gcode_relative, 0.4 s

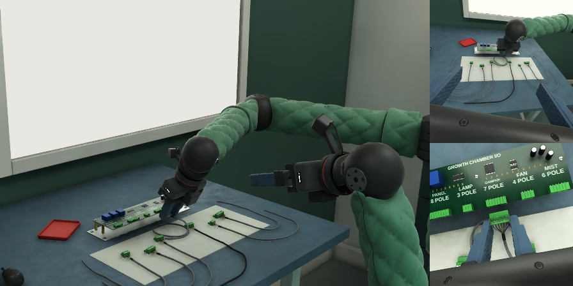R 844 -180 38, 31 -40 -86, -78 -62 1, 26. L 677 225 271, 41 -85 -33, -91 -41 -7, 110. Camera 966 1158 606, -17 -95 -27, -99 16 3

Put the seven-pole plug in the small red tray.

T1 G91 G1 X-0.7 Y0.2 Z26.5 A0.0 B0.0 C0.0 S15.0
T2 G91 G1 X0.0 Y0.1 Z0.0
